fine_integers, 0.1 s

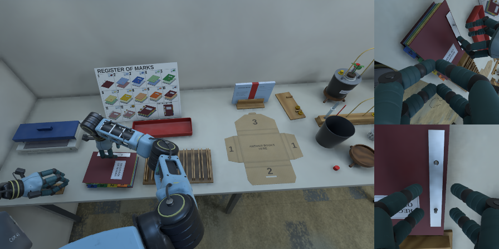R 558 -118 85, 0 -1 -100, 86 -52 1, 34, tips 18 -25 131, 19 25 131, -19 25 131, -19 -25 131. L 478 79 168, 18 -66 -73, 20 -70 69, 0, tips 19 5 130, 19 -8 130, -19 -7 131, -19 7 130. Base. Camera -18 -224 909, 52 -26 -81, -49 -87 -3
55809,-11819,8461,27306,15403,1,3424,1849,-2519,13106,1857,2525,13089,-1857,2543,13112,-1857,-2517,13100,47810,7857,16850,23656,3272,1229,0,1855,490,13035,1857,-819,13048,-1857,-653,13053,-1857,660,13018,0,0,0

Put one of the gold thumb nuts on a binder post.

55049,-12232,10895,23146,21155,8,3446,1849,-2537,13108,1857,2543,13083,-1857,2560,13106,-1857,-2542,13100,47798,7842,16855,23660,3271,1232,0,1855,364,12984,1857,-494,12928,-1857,-372,12878,-1857,316,12859,0,0,0
